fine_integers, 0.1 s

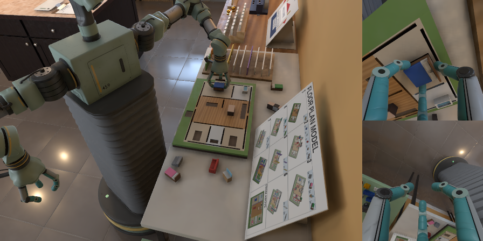R 278 -430 210, 0 0 -100, -51 86 0, 43, tips 0 -29 147, 26 15 147, -26 15 147. L 231 518 54, 0 0 -100, -50 86 0, 57, tips 0 35 146, 32 -19 146, -33 -19 147. Base. Camera 941 -398 928, -54 47 -70, 71 70 -8
27816,-43027,21002,-8265,30270,59,4343,0,-2950,14708,2582,1495,14660,-2579,1495,14660,23091,51797,5413,8180,-30327,-62,5716,0,3454,14614,3231,-1874,14649,-3264,-1918,14665,0,0,0

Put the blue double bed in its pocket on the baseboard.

27825,-43016,21001,-8266,30266,71,4392,0,-2976,14715,2619,1503,14669,-2616,1504,14670,23237,51637,5397,8177,-30328,-62,4204,0,3037,14512,1855,-1396,14317,-1861,-1504,14359,-2,4,1
